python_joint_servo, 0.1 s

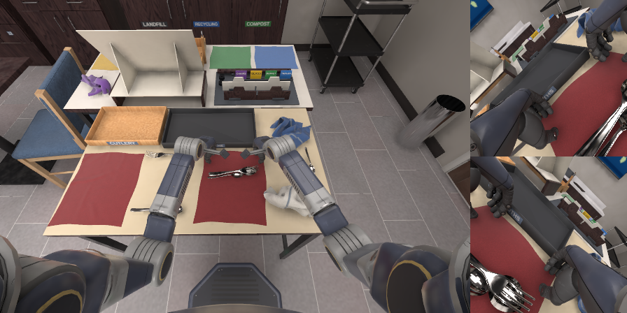R joints 20 25 -47 72 9 -54 14, 565 -97 15, 0 0 -100, 98 21 0, 25, tips 15 27 124, 21 67 125, 4 67 125, -12 68 122, -28 70 109. L joints -9 20 -2 73 1 -55 0, 566 100 15, 0 0 -100, -98 20 0, 27, tips 15 -26 124, 21 -68 125, 4 -68 125, -13 -68 122, -27 -70 110. Torso joints 708. Base. Head 0 56. Camera 103 0 707, 56 0 -83, 0 -100 0
right.servo_j([0.350, 0.442, -0.817, 1.264, 0.165, -0.944, 0.253])
right.gripper.move(0.025)
right.move_thumb(0.015, 0.027, 0.124)
right.move_index(0.021, 0.067, 0.125)
right.move_middle(0.004, 0.067, 0.125)
right.move_ring(-0.012, 0.068, 0.122)
right.move_little(-0.028, 0.070, 0.109)
left.servo_j([-0.162, 0.348, -0.043, 1.266, 0.010, -0.962, 0.005])
left.gripper.move(0.027)
left.move_thumb(0.015, -0.026, 0.124)
left.move_index(0.021, -0.068, 0.125)
left.move_middle(0.004, -0.068, 0.125)
left.move_ring(-0.013, -0.068, 0.122)
left.move_little(-0.027, -0.070, 0.110)
torso.move(0.708)
base.move(0.000, 0.000, 0.000)
head.move(0.000, 0.979)

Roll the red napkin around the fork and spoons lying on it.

right.servo_j([0.347, 0.439, -0.816, 1.256, 0.158, -0.936, 0.261])
right.gripper.move(0.020)
right.move_thumb(0.016, 0.033, 0.123)
right.move_index(0.021, 0.065, 0.124)
right.move_middle(0.004, 0.066, 0.125)
right.move_ring(-0.012, 0.062, 0.122)
right.move_little(-0.028, 0.065, 0.109)
left.servo_j([-0.162, 0.348, -0.043, 1.261, 0.010, -0.960, 0.005])
left.gripper.move(0.015)
left.move_thumb(0.016, -0.037, 0.121)
left.move_index(0.021, -0.062, 0.124)
left.move_middle(0.004, -0.065, 0.124)
left.move_ring(-0.013, -0.063, 0.122)
left.move_little(-0.027, -0.064, 0.110)
